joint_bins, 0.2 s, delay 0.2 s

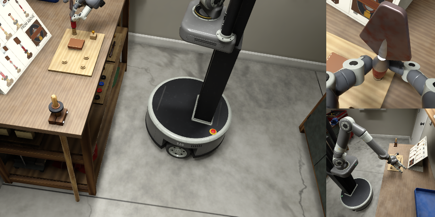R joints -39 25 -23 118 -54 -22 150, 673 257 974, 62 38 -68, 54 -84 2, 20, tips 0 -23 175, 30 97 175, 0 20 177, -30 106 171. Torso joints 725. Base. Camera 30 1438 1914, 7 -63 -77, -96 -25 12

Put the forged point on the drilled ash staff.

99 127 117 133 165 136 103 9 128 128 128 128 128 128 128 128 128 128 128 128 128 128 128 128
